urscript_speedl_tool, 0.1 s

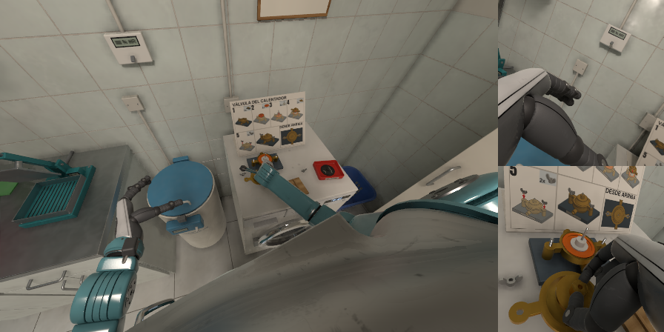R 51 646 459, -26 95 17, 51 -2 86, 7, tips 18 31 107, 18 61 108, 6 45 63. L -234 391 222, 46 33 83, 85 12 -51, 96, tips 15 12 123, 21 -106 124, 4 -106 125. Base. Camera 725, 0 78 62, 100 0 0

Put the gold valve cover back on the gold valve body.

speedl(in_tool([0.082, 0.181, -0.094, 0.02, 0.00, -0.05]), a=5) # right
rq_move(255) # right
set_thumb([0.000, 0.000, 0.000]) # right
set_index([0.000, 0.000, 0.000]) # right
set_middle([0.000, 0.000, 0.000]) # right
speedl(in_tool([0.000, 0.000, 0.000, 0.00, 0.00, 0.00]), a=5) # left
rq_move(0) # left
set_thumb([0.000, 0.000, 0.000]) # left
set_index([0.000, 0.000, 0.000]) # left
set_middle([0.000, 0.000, 0.000]) # left
set_base([0.000, 0.000, 0.00])
